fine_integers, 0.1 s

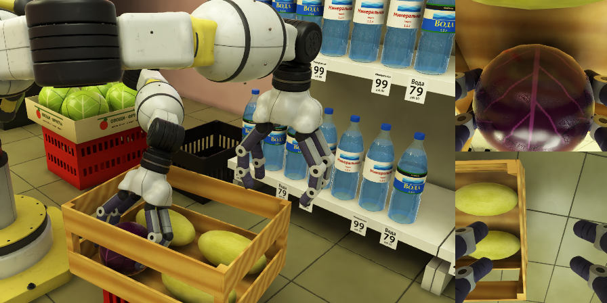R 799 -550 501, 0 0 -100, 70 -72 0, 120, tips 29 -73 234, 29 73 234, -29 72 235, -29 -73 235. L 430 -365 235, -38 -27 -88, 68 -72 -8, 128, tips 30 79 235, 29 -74 235, -29 -73 235, -29 78 235. Camera 419 -1418 991, 25 88 -40, 97 -26 3
79945,-54958,50120,29115,11781,-8,11960,2947,-7266,23445,2948,7254,23437,-2948,7235,23467,-2948,-7275,23467,42992,-36466,23508,27334,11179,-7130,12811,2972,7942,23464,2948,-7429,23481,-2948,-7254,23466,-2948,7818,23463

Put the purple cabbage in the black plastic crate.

79942,-54959,50122,29115,11781,-10,11977,2947,-7323,23435,2948,7294,23437,-2948,7243,23450,-2948,-7313,23468,42925,-36480,23516,27338,11167,-7141,11311,2969,6491,23471,2948,-5153,23360,-2948,-4955,23266,-2948,4918,23262
